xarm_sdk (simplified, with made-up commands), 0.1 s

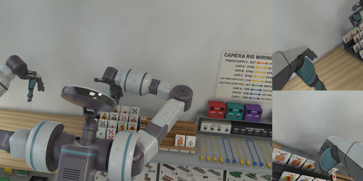R 727 18 190, -5 -7 -100, 99 -15 -4, 2, tips 21 42 153, 24 75 155, 9 54 93. L 490 451 304, 0 0 -100, -100 0 0, 119, tips 21 14 152, 30 -130 154, 6 -130 154. Camera -953 -417 1117, 89 16 -44, 20 -98 4
right.set_servo_cartesian([726.6, 18.4, 189.9, -177.6, 4.7, 81.3])
right.set_gripper_position(18)
right.move_thumb(21.2, 41.8, 153.0)
right.move_index(23.7, 75.2, 155.2)
right.move_middle(8.6, 54.1, 92.7)
left.set_servo_cartesian([489.9, 451.1, 304.3, 179.9, 0.0, -89.9])
left.set_gripper_position(850)
left.move_thumb(21.4, 13.5, 151.9)
left.move_index(29.9, -129.6, 153.6)
left.move_middle(5.8, -130.1, 154.5)

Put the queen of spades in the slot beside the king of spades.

right.set_servo_cartesian([721.9, 20.9, 173.9, -177.8, 4.4, 81.3])
right.set_gripper_position(17)
right.move_thumb(21.3, 42.0, 153.1)
right.move_index(23.5, 75.2, 155.2)
right.move_middle(8.6, 54.3, 92.2)
left.set_servo_cartesian([489.8, 450.1, 304.6, 179.9, 0.0, -89.9])
